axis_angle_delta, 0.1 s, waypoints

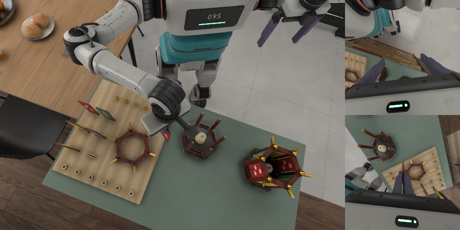R 501 -225 1127, 0 0 -100, 45 -89 0, 4. L 242 236 1183, 0 0 -100, 0 100 0, 128. Base. Camera 674 -260 1772, -32 10 -94, 16 99 5

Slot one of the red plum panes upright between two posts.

right position: 0.3 10.3 2.1; rotation: 0.00 -0.01 -1.00 9.0; gripper: 0.0
left position: 0.0 -0.1 -0.1
base: 0.0 0.0 0.0
